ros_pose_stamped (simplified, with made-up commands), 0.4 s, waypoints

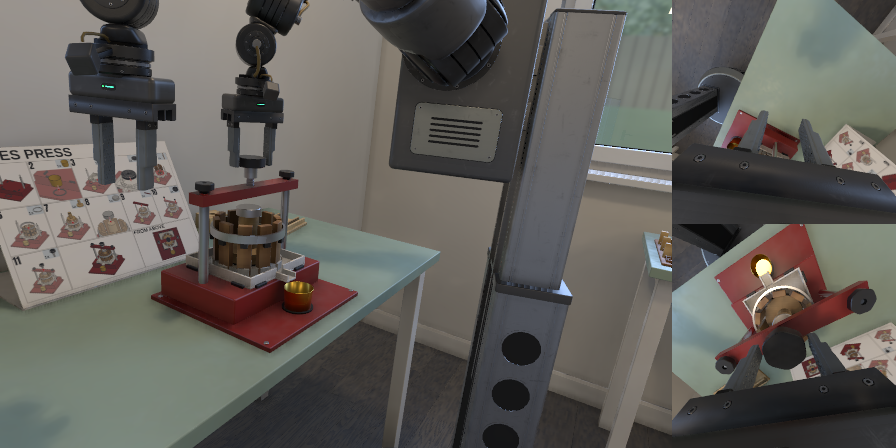R 417 28 1040, 0 -1 -100, 53 85 -1, 65. L 429 370 1055, 0 0 -100, 100 2 0, 44. Base. Camera 47 845 1174, 22 -94 -27, -96 -25 9
right_pose: {position: {x: 0.4174, y: 0.0282, z: 1.0403}, orientation: {x: -0.274, y: -0.962, z: 0.003, w: 0.001}}
right_gripper: {position: 0.0652}
left_pose: {position: {x: 0.4290, y: 0.3697, z: 1.0547}, orientation: {x: 0.700, y: 0.714, z: 0.000, w: 0.002}}
left_gripper: {position: 0.0440}
base: {forward: 0.0000, left: 0.0000, turn_left: 0.000}

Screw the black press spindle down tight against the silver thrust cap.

right_pose: {position: {x: 0.4181, y: 0.0276, z: 1.0399}, orientation: {x: -0.275, y: -0.961, z: 0.002, w: 0.000}}
right_gripper: {position: 0.0251}
left_pose: {position: {x: 0.4289, y: 0.3697, z: 1.0548}, orientation: {x: 0.700, y: 0.714, z: -0.001, w: 0.002}}
